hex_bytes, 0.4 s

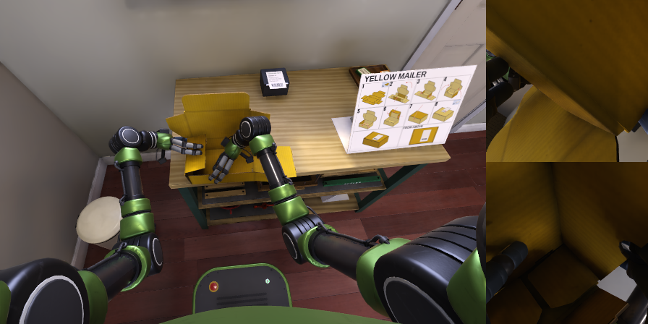R -101 716 386, -59 63 -51, 9 -58 -81, 70, tips 0 -43 145, 12 43 147, -12 43 147. L -169 672 477, 95 32 6, -26 61 75, 96, tips 0 57 146, 12 -57 146, -12 -55 147. Base. Head -5 59. Camera 759, 0 86 51, 100 0 0

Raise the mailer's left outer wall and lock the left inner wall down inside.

80080080080080080039E80080080080080080080080080086685C87F54C8768C66318007F27FC80080C80B800800800800800800800800
